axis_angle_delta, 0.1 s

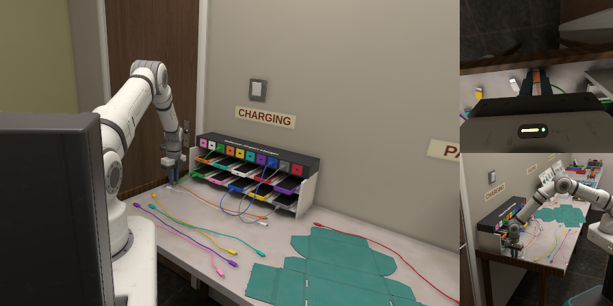R 669 -207 12, 0 0 -100, 61 -79 0, 14. Base. Camera -480 -135 537, 91 -26 -31, -25 -97 7

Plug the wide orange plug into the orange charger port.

position: -0.2 0.3 0.1; rotation: -0.17 0.97 -0.19 0.1; gripper: 0.0
